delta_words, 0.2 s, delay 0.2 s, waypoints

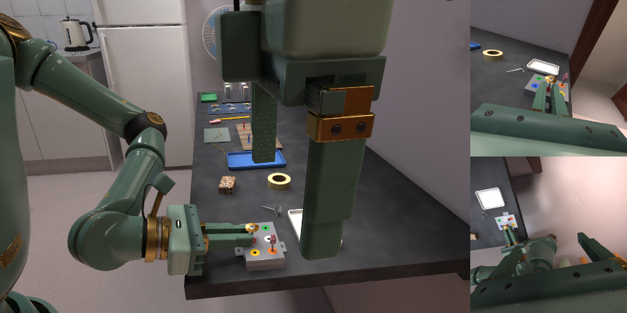R 34 110 184, 0 100 0, 17 0 -99, 110. L 6 320 367, 95 21 24, 25 0 -97, 11. Camera 355, -1 43 90, 100 2 0

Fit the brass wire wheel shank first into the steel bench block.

R up 1 away 1 tipaway 0 L left 34 up 24 near 9 tipleft 1 open 16
